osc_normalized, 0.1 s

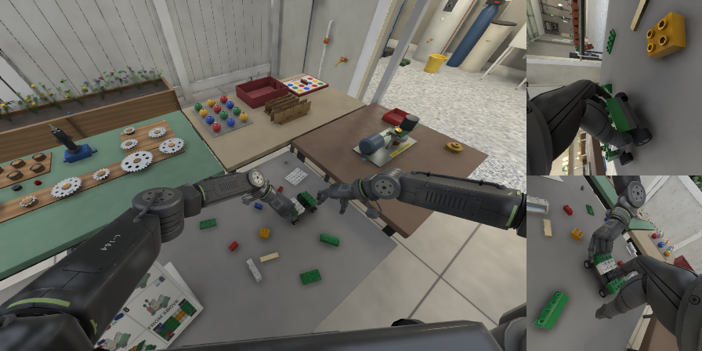R 448 -260 887, 0 0 -100, 58 81 0, 65, tips 13 3 106, 20 81 107, 5 80 106, -8 34 55, -18 33 49. L 488 -131 805, 30 -54 -79, 87 50 0, 42, tips 12 -1 104, 13 -75 105, 6 -37 58, -8 -34 52, -18 -33 47. Base. Head -4 49. Camera 132 -8 1431, 65 -5 -75, -7 -100 0

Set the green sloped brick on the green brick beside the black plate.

[-0.058, -0.015, -0.087, 0.001, -0.012, 0.071, -0.85, 0.000, 0.000, 0.000, 0.000, 0.000, 0.000, 0.000, 0.000, 0.000, 0.000, 0.000, 0.000, 0.000, 0.000, 0.000, 0.000, 0.000, 0.000, 0.000, 0.000, 0.000, 0.33, 0.000, 0.000, 0.000, 0.000, 0.000, 0.000, 0.000, 0.000, 0.000, 0.000, 0.000, 0.000, 0.000, 0.000, 0.000, 0.000, 0.000, 0.000, 0.000, 0.000]
